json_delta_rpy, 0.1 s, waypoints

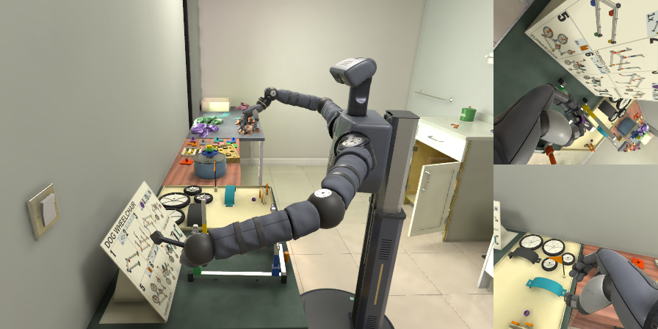R 510 -331 1126, -5 50 -87, 100 9 0, 27, tips 15 25 125, 24 68 125, 6 67 125, -10 40 66, -22 39 60. L 540 480 994, 19 -98 -1, -30 -7 95, 11, tips 16 -33 124, 24 -59 126, 6 -59 125, -10 -43 55, -22 -42 50. Base. Camera 253 1254 1523, 16 -93 -35, -99 -17 1

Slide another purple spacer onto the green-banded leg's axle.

{"right": {"position": {"x": 0.1, "y": -0.1, "z": -0.2}, "rotation": {"roll": 0.3, "pitch": -0.1, "yaw": -0.2}, "grip": 0.29, "thumb": {"thumb_x": 0.2, "thumb_y": 0.1, "thumb_z": 0.0}, "middle": {"middle_x": 0.0, "middle_y": 0.1, "middle_z": 0.0}, "little": {"little_x": 0.2, "little_y": -0.1, "little_z": 0.0}}, "left": {"position": {"x": 3.4, "y": -16.3, "z": -0.2}, "rotation": {"roll": -1.0, "pitch": -0.3, "yaw": 0.6}, "grip": 0.00, "thumb": {"thumb_x": 2.1, "thumb_y": -11.1, "thumb_z": -3.1}, "index": {"index_x": -1.3, "index_y": 6.2, "index_z": -2.1}, "middle": {"middle_x": -0.1, "middle_y": 3.6, "middle_z": -1.8}, "ring": {"ring_x": -0.1, "ring_y": -0.3, "ring_z": -0.2}, "little": {"little_x": 0.8, "little_y": 0.8, "little_z": 0.5}}}
